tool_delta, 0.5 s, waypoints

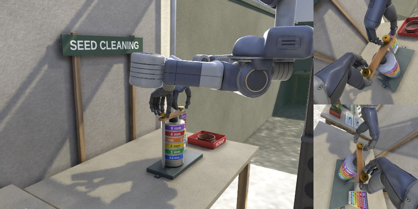R 117 281 1237, 0 100 0, -90 0 -43, 38, tips 15 20 125, 21 74 125, 4 73 126, -13 74 122, -27 76 109. L 33 283 1115, 0 100 -1, 43 -1 -90, 38, tips 15 -20 124, 21 -73 126, 3 -73 125, -13 -74 122, -28 -76 109. Base. Camera 561, 0 21 98, 100 0 0

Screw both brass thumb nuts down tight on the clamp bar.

R500499501500500386490t500506500i500495500m500494500r500494499l500496500 L499497499500501387491t500495500i500506500m501504500r500506500l500505500 B500500500
